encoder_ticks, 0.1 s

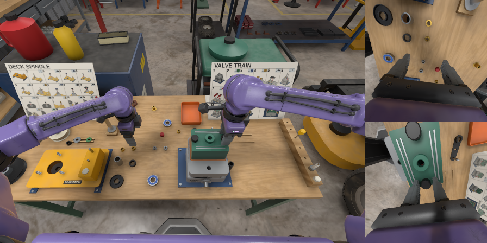R joints 104 49 79 121 -50 -103 -168, 415 -141 239, 0 0 -100, 100 1 0, 34. L joints 79 53 90 105 -68 -100 -5, 487 212 131, 0 0 -100, 100 2 0, 80. Torso joints 808. Base. Camera 124 1 715, 60 1 -80, 1 -100 0
3236,2606,2948,3425,1480,877,137,34,2943,2650,3073,3247,1275,908,1991,80,808,0,0,2048

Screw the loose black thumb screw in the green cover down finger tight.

3236,2607,2949,3427,1480,877,133,0,2943,2650,3073,3247,1275,907,1991,80,808,0,0,2048
